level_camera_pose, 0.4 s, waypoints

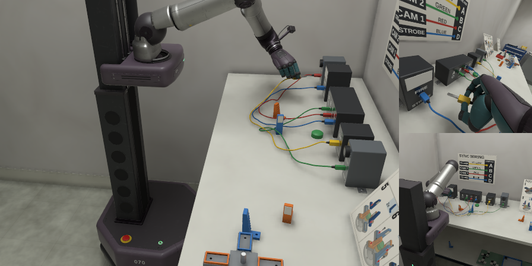R 371 622 1454, 42 90 -12, 17 -20 -96, 4, tips 17 33 107, 19 58 109, 7 45 63, -11 42 56, -22 42 51. Base. Camera 718, -1 51 86, 100 3 0
R593655613542590488517480404004t500500500i500500500m500500500r500500500l500500500 B500500500

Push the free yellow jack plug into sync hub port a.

R599662591536589472489475404000t502518490i503483488
